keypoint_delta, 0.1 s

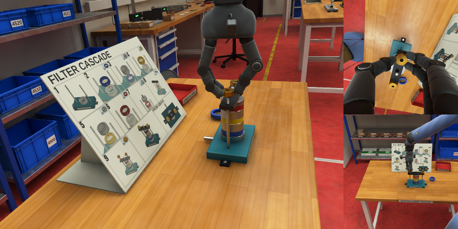R 110 227 634, 0 100 0, -99 0 16, 22, tips 0 -23 176, 15 22 178, -15 21 177. Base. Camera 1254, -4 41 91, 100 9 0

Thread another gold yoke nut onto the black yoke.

R500503500485501502514501498t500508498i500493498m500494498 B500500500
